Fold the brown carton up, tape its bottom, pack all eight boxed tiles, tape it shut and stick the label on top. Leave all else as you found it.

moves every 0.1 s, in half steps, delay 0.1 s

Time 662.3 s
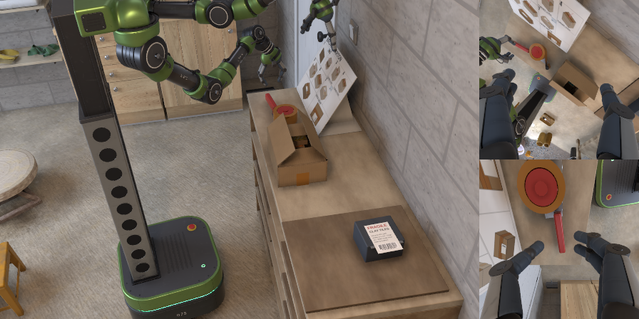C538 R513757722500600499402500478046t500468645i512531647m488531647e446722650 L554681656497598520560517422126t500575646i512426647m488426646e468658678

hold
hold
R498500498
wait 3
R498500498 L494500499
R498510498e504508499 L494510499e500508502
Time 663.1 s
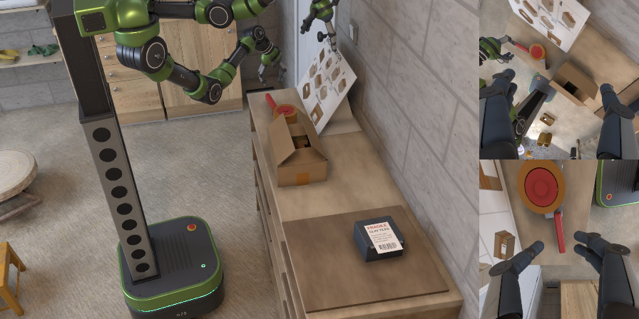C538 R513757722500600500402500478046t500468645i512531647m488531647e446722650 L554681656497598520560517422126t500575646i512426647m488426646e468658678

R498526498e504524501 L494526499e500524502
R500544498e504540501 L496544501e500540502
R500554500e504550501 L498554500e500550502
R500554500e504552501 L498556500e500550502
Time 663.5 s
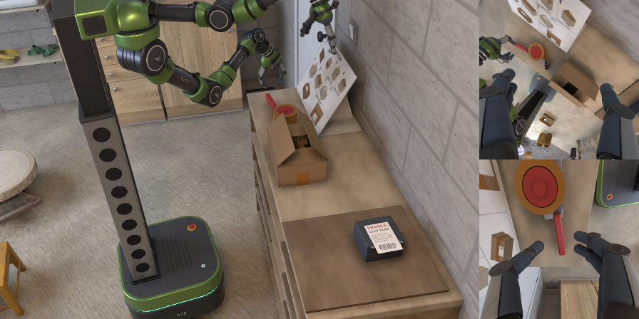C538 R512761722500600499402500478046t500468645i512531647m488531647e446726650 L554685656498598520560517422126t500575646i512426647m488426646e467663678

R498544500e504548501 L496546501e500542502
R496526501e504532501 L496526499
Re502514502 L494510499
hold
